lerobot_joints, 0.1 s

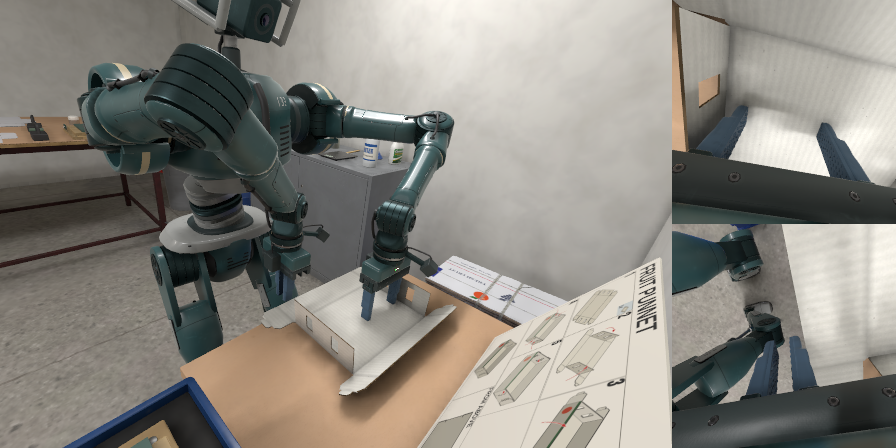R joints 104 1 -129 124 -99 49 33, 242 -14 841, -3 1 -100, 100 -4 -3, 14. L joints 93 30 -119 105 -95 63 73, 412 115 844, 0 0 -100, -4 -100 0, 78. Torso joints 408. Base. Camera 696 -373 1274, -61 68 -41, 72 69 9
{"right_j1.pos": 103.9, "right_j2.pos": 0.6, "right_j3.pos": -129.5, "right_j4.pos": 123.9, "right_j5.pos": -98.9, "right_j6.pos": 48.6, "right_j7.pos": 33.2, "right_grip.pos": 13, "left_j1.pos": 93.2, "left_j2.pos": 30.0, "left_j3.pos": -118.8, "left_j4.pos": 105.0, "left_j5.pos": -94.6, "left_j6.pos": 62.9, "left_j7.pos": 73.3, "left_grip.pos": 71, "t1.pos": 407.7, "forward.pos": 0.0, "left.pos": 0.0, "turn_left.pos": 0.0}

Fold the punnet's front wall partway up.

{"right_j1.pos": 104.4, "right_j2.pos": 0.5, "right_j3.pos": -130.7, "right_j4.pos": 122.5, "right_j5.pos": -99.2, "right_j6.pos": 47.7, "right_j7.pos": 32.1, "right_grip.pos": 13, "left_j1.pos": 92.0, "left_j2.pos": 29.9, "left_j3.pos": -119.4, "left_j4.pos": 104.1, "left_j5.pos": -95.2, "left_j6.pos": 61.8, "left_j7.pos": 73.1, "left_grip.pos": 71, "t1.pos": 407.0, "forward.pos": -0.2, "left.pos": -0.1, "turn_left.pos": 0.0}
